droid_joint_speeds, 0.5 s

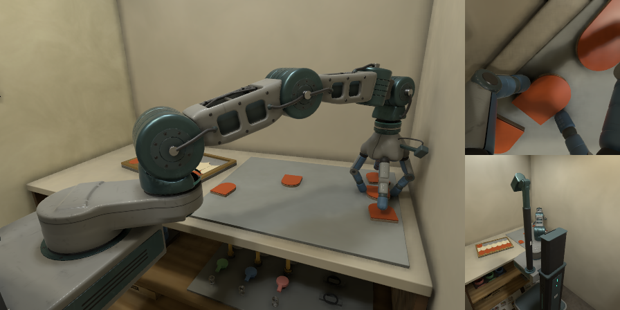R joints 56 -14 69 33 -1 78 -133, 560 -501 26, 1 0 -100, -3 100 0, 54, tips 0 -35 158, 124 0 138, 0 38 158, -124 0 138. Torso joints 586. Base. Camera -218 -453 379, 84 43 -33, 43 -90 -5

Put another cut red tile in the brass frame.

[0.00, 0.00, 0.00, 0.00, 0.00, 0.00, 0.00, 0.77, 0.000, 0.013, -0.006, -0.018, 0.000, 0.016, 0.000, -0.020, -0.009, 0.018, 0.000, 0.016, 0.000, 0.000, 0.000, 0.000]
